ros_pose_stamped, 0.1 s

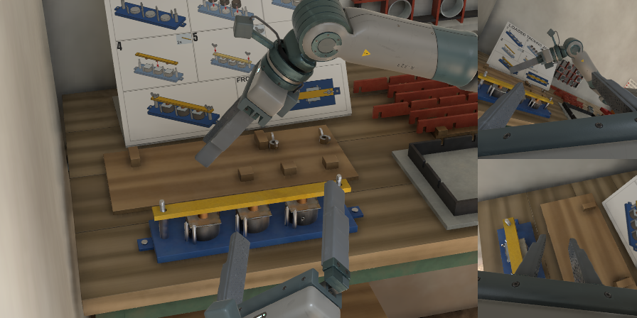R 735 93 101, 44 43 -79, 68 -74 -2, 43. L 436 194 190, 72 -68 14, -58 -50 64, 128. Base. Camera -111 658 740, 68 -50 -54, -60 -80 -1
right_pose: {position: {x: 0.7347, y: 0.0931, z: 0.1005}, orientation: {x: -0.883, y: -0.339, z: -0.299, w: 0.129}}
right_gripper: {position: 0.0432}
left_pose: {position: {x: 0.4359, y: 0.1940, z: 0.1899}, orientation: {x: 0.656, y: -0.014, z: 0.563, w: 0.502}}
left_gripper: {position: 0.1280}
base: {forward: 0.0000, left: 0.0000, turn_left: 0.000}

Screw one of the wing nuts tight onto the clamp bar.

right_pose: {position: {x: 0.7577, y: 0.0222, z: 0.0897}, orientation: {x: -0.839, y: -0.400, z: -0.326, w: 0.174}}
right_gripper: {position: 0.0462}
left_pose: {position: {x: 0.4360, y: 0.1941, z: 0.1898}, orientation: {x: 0.656, y: -0.014, z: 0.563, w: 0.502}}
base: {forward: 0.0000, left: 0.0001, turn_left: 0.000}
